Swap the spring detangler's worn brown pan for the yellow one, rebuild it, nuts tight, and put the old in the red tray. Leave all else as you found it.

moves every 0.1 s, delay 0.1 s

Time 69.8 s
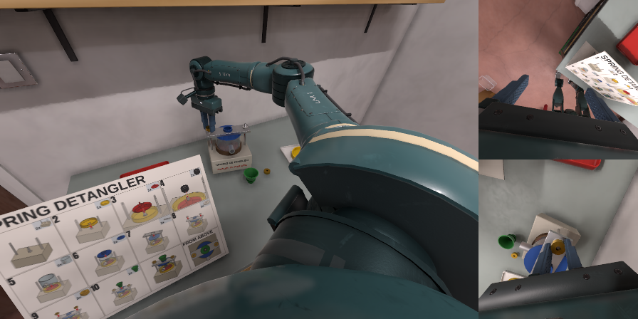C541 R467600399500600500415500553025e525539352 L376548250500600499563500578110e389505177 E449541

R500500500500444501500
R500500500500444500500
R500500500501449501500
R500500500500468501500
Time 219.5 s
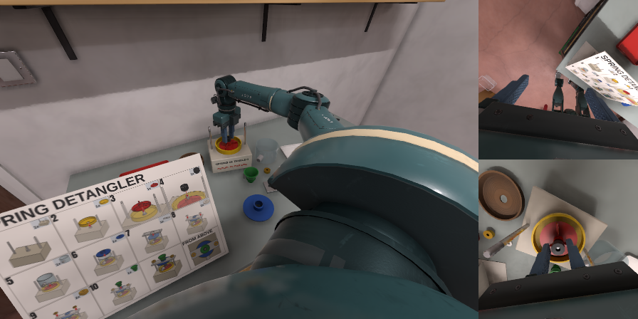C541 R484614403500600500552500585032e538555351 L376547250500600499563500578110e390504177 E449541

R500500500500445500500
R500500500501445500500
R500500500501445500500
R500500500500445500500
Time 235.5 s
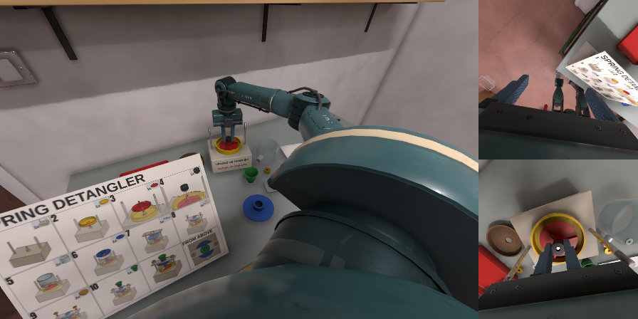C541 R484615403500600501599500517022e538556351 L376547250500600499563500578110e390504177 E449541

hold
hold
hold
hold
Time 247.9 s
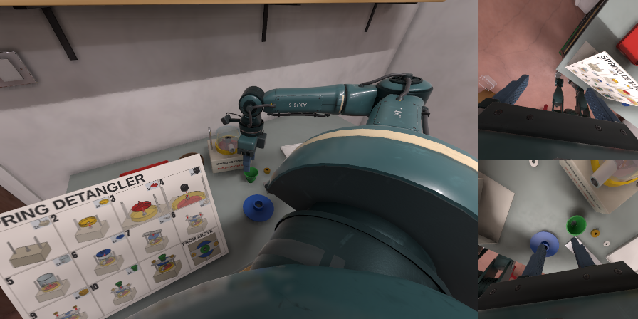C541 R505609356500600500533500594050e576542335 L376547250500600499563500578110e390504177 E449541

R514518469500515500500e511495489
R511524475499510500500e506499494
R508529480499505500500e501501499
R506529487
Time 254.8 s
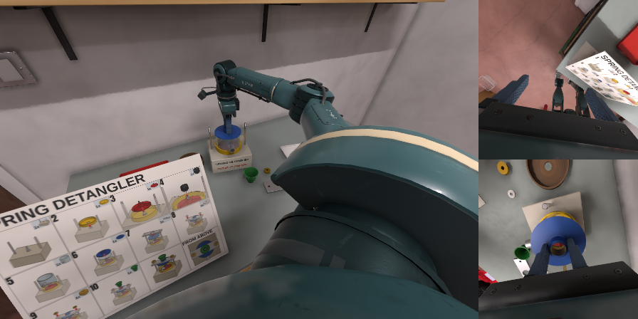C541 R484603403500600501476499597035e538551351 L376547250500600499563500578110e390504177 E449541

R500500500500500500515
hold
hold
hold
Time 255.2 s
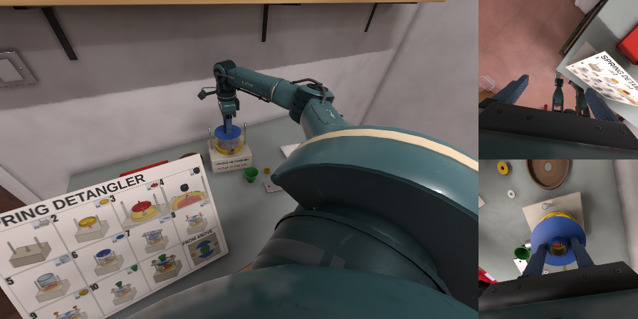C541 R484603403500600501476499597050e538551351 L376547250500600499563500578110e390504177 E449541

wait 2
R500487500499500500500
R503473499499500500516
R513469492
R526475483
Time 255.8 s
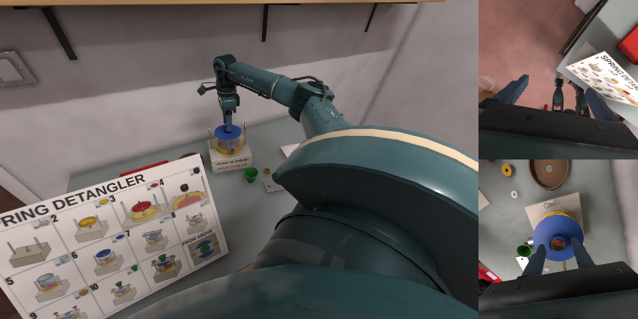C541 R485597403500600500476500597051e538549351 L376547250500600499563500578110e390504177 E449541

R537487476
R544500472
R545511471
R543518471
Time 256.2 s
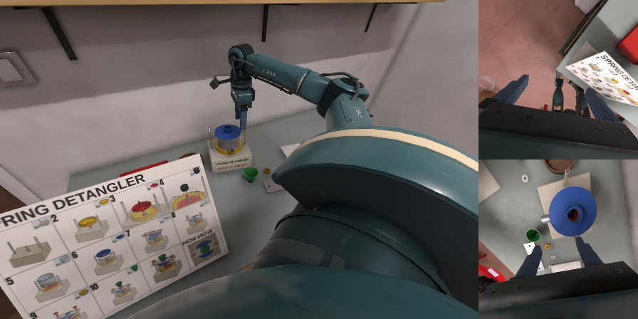C541 R499591394500600501476499597066e557547347 L376547250500600499563500578110e390504177 E449541

R541525472
R539530474
R538532475
R538532476500500500500
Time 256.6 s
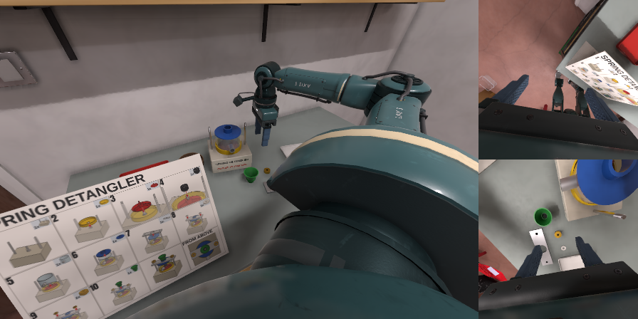C541 R518601382500600500476500597066e576542335 L376547250500600499563500578110e390504177 E449541

R538532476e524486474
R537532476e520489476
R533533479e514490481
R527535482e508492488
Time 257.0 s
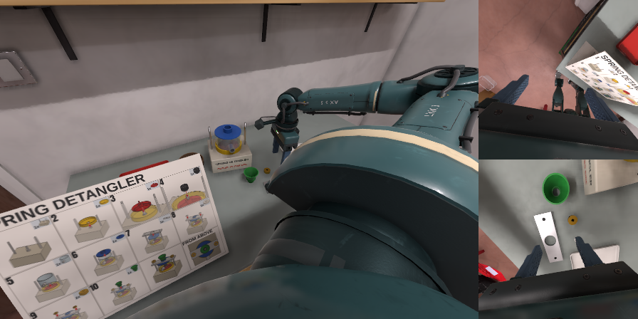C541 R534615371500600500476500597066e587535324 L376547250500600499563500578110e390504177 E449541

R516533489e502500498
R507528496
R502517499
hold
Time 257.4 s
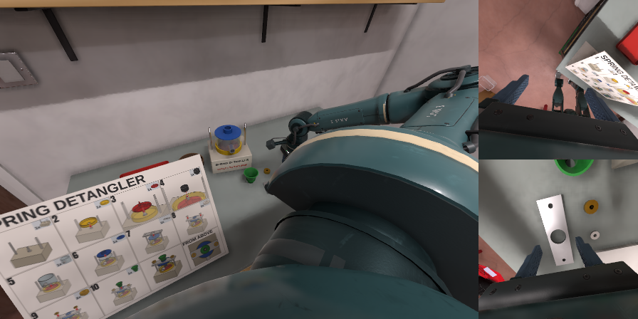C541 R542630365499600500476500597066e588535322 L376547250500600499563500578110e389504177 E449541

hold
hold
hold
hold
hold
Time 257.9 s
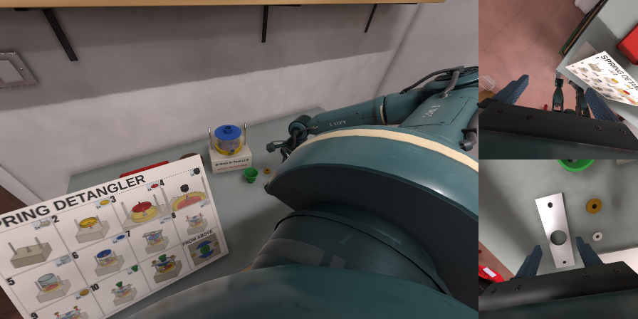C541 R542631365500600500476500597066e588535322 L376547250500600499563500578110e389504177 E449541

R500509500
R500518501
R500521501
R500519501
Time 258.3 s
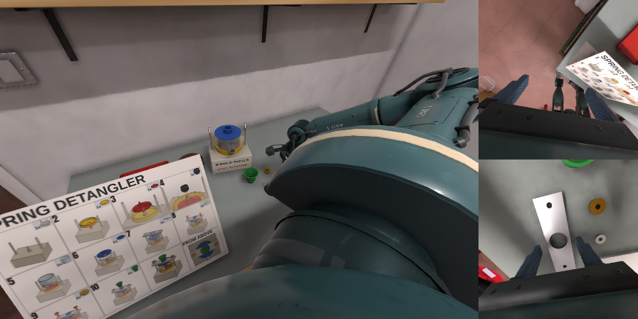C541 R542636365500600500476500597066e587536324 L376547250500600499563500578110e389504177 E449541

R500514500
R500509500
R500504500
hold
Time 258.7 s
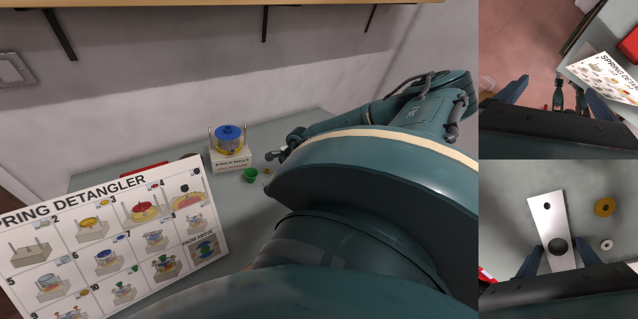C541 R542642365500600500476500597066e585538327 L376547250500600499563500578110e389504177 E449541

R500500500
R500500500500500500480
hold
hold
hold
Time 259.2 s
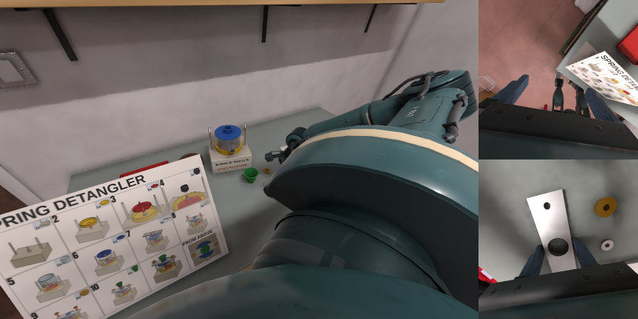C541 R542642365500600500476500597052e584538327 L376547250500600499563500578110e389504177 E449541

hold
hold
R500500500500500500494
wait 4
R500487500
R499473500
R496461503
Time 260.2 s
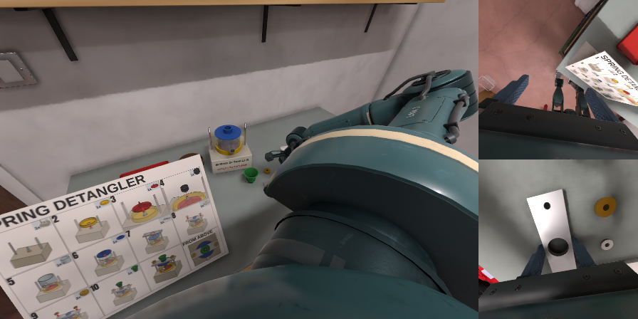C541 R542640365500600500476500597052e585537326 L376547249500600499563500578110e389504177 E449541

R490454506
R482455511e502501497
R474460516e494508508
R470465520e488512516
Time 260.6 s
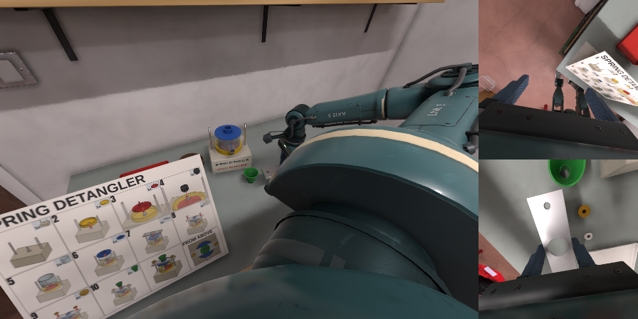C541 R538621368500600500476500597052e588534323 L376547250500600499563500578110e389504177 E449541

R467467521
R467467521
R467467521
R467467521
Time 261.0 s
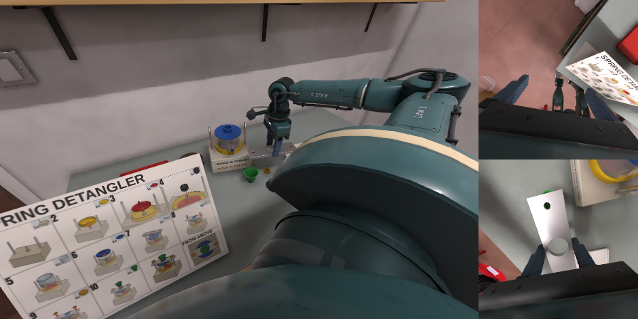C541 R524606377500600500476500597052e581539330 L376547250500600499563501578110e390504177 E449541

R466468522
R465471523
R463475524500500500500
R461483525
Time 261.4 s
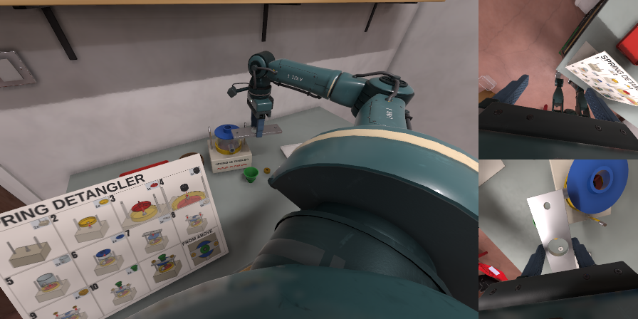C541 R509592387500600500477500597052e568545341 L376547250500600499563501578110e390504177 E449541

R459490526e450503521
R459499527e450502516
R462506524e453501512
R475515516
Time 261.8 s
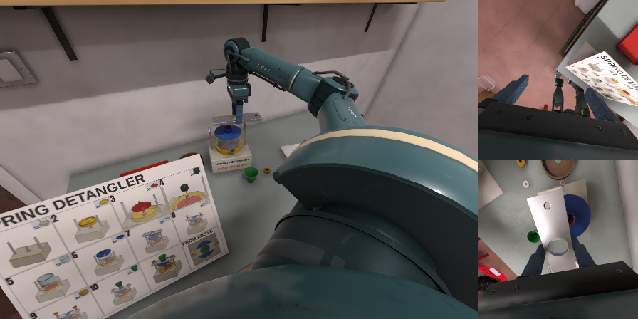C541 R492588399500600499477501597052e546547350 L376547250500600499563500578110e390504177 E449541

R488519509
R497514504
R500505501
hold
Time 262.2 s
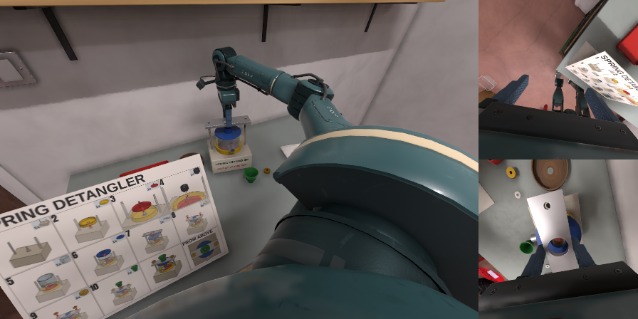C541 R484594403500600500477500597052e537549351 L376547249500600499563500578110e390504177 E449541

hold
hold
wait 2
R500500500
R500502500
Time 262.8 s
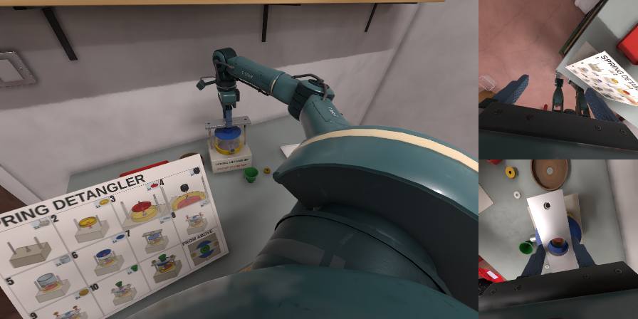C541 R484595403500600500477500597052e538549352 L376547250500600499563500578110e390504177 E449541

R500504500
R500505500
R500505500
R500504500
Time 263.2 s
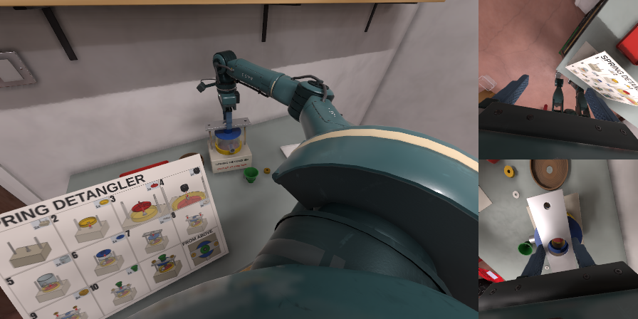C541 R484597404500600500477500597052e538550351 L376547250500600499563500578110e390504177 E449541

R500504500
R500504500
R500505500
R500505500
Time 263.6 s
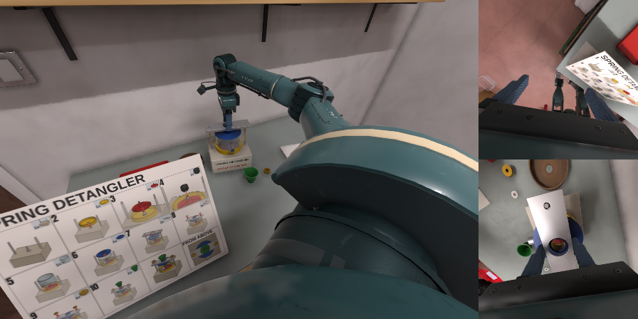C541 R484599404500600500476500597052e538550351 L376547250500600499563500578110e390504177 E449541

R500505500
R500504500
R500504500
R500505500
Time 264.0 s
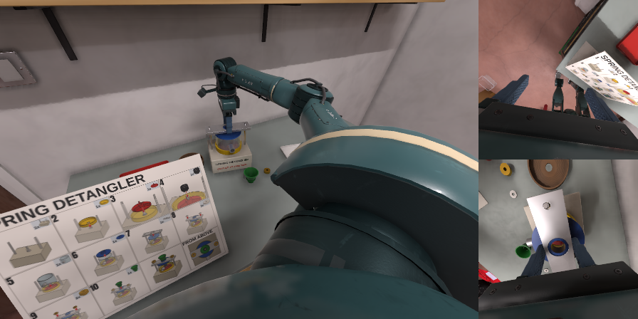C541 R484601404500600500476500597052e538551351 L376547250500600499563500578110e390504177 E449541

R500506500
R500507500
R500505500
R500500500500500500500
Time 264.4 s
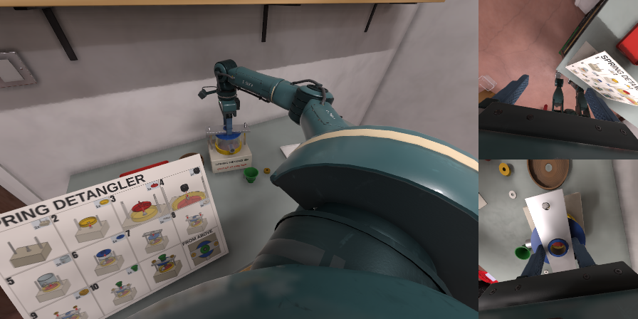C541 R484603404499600500476500597052e538552352 L376547250500600499563500578110e390504177 E449541

hold
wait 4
R500500500500500499500
R500501500
R500503500
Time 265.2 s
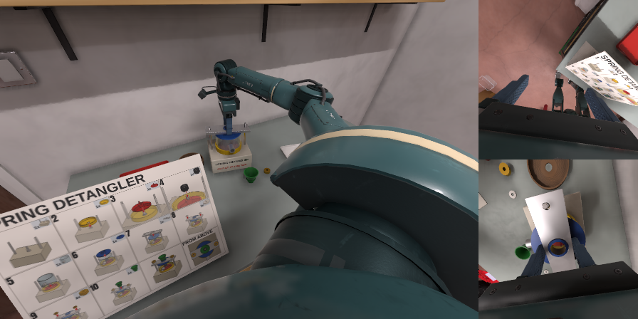C541 R484603404499600500476500597052e538552351 L376547250500600499563500578110e390504177 E449541

R500504500
R500505500
R500506500
hold
R500500501500500500500
R500500500
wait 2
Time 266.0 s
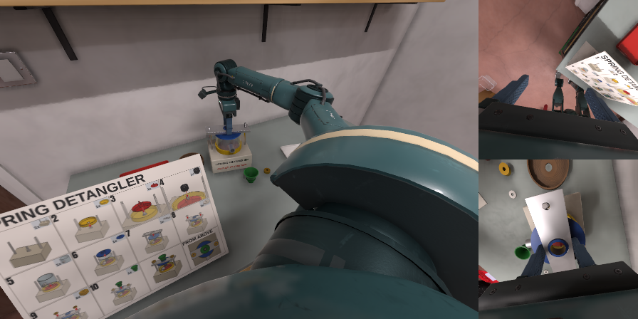C541 R484602404499600500476500597052e538552351 L376547249500600499563500578110e390504177 E449541

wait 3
R500500500500500499500
R500499500500500497500
R500498499500500496500
R500499499500500495500
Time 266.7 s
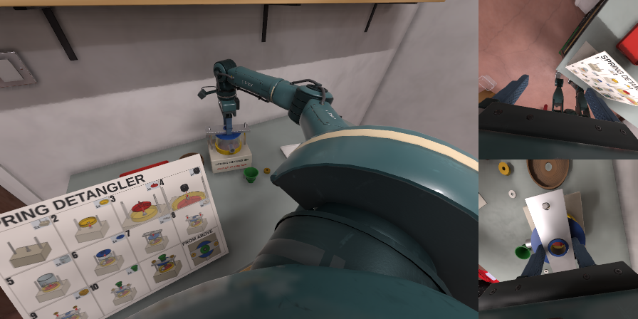C541 R484602404501600500476500597052e537552351 L376547250500600499563500578110e389504177 E449541

R500501500500500496500
R500502500
R501503500
R500504500
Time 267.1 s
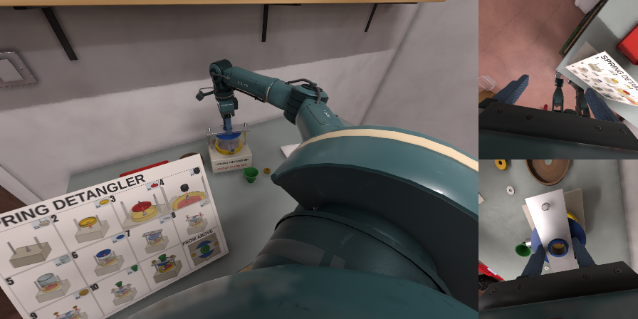C541 R484603403506600500477501597052e535552352 L376547250500600499563500578110e390504177 E449541

R500503500
hold
hold
R500500500500500500500
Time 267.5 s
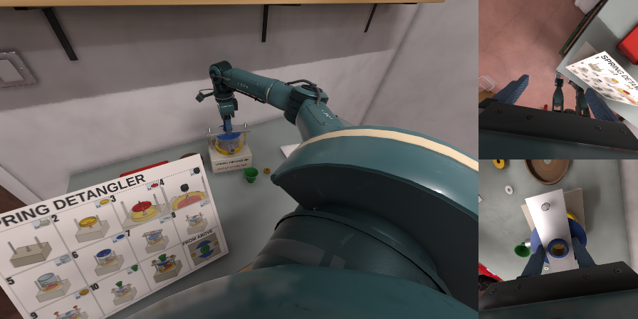C541 R484604404507600501477500597052e535552352 L376547250500600499563500578110e390504177 E449541

hold
hold
hold
R500500500500500500515
hold
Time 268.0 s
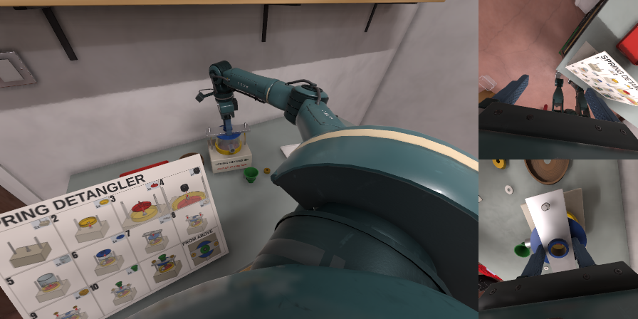C541 R484603403507600501477500597052e535552352 L376547250500600499563500578110e390504177 E449541

hold
hold
hold
hold
R500489500499500501500
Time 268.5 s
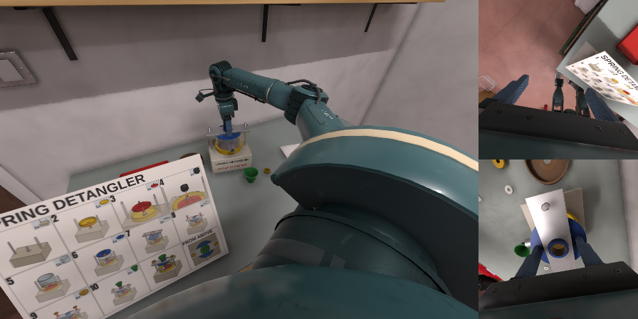C541 R484603403507600501477500597067e535552352 L376547250500600499563500578110e390504177 E449541

R500476499
R499462497500499500500
R496457493500496500467
R486472479499487501500
